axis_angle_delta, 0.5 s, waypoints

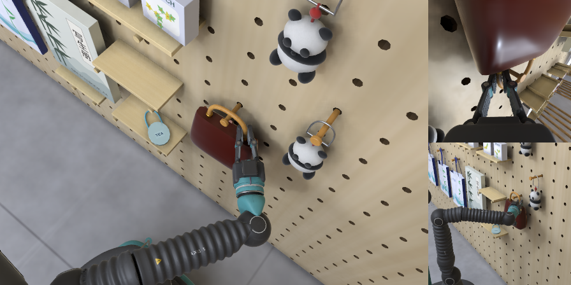R 553 -40 887, 77 64 0, -64 77 -6, 11. Camera 151 -195 1734, 36 21 -91, 61 -79 5

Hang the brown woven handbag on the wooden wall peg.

position: 0.3 0.2 -1.4; rotation: 0.99 0.13 0.00 0.4; gripper: 0.0
